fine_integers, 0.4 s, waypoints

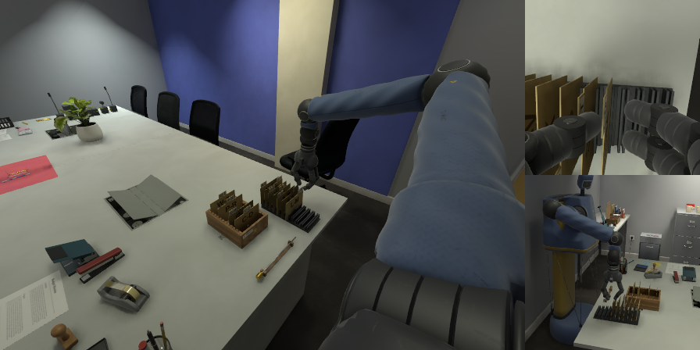R 600 -815 921, 1 0 -100, -100 -10 -1, 19, tips 0 -22 176, 15 20 178, -15 21 178. Base. Head -44 31. Camera 119 -72 1490, 61 -60 -52, -70 -72 0
59999,-81488,92097,-23233,21122,-129,1946,0,-2153,17617,1517,2028,17824,-1517,2059,17773,0,0,0,-7727,5360

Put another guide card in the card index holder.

60135,-81447,90369,-23227,21121,-123,1076,0,-1753,17717,1517,1528,17824,-1517,1659,17873,-1,-2,5,-7716,5361
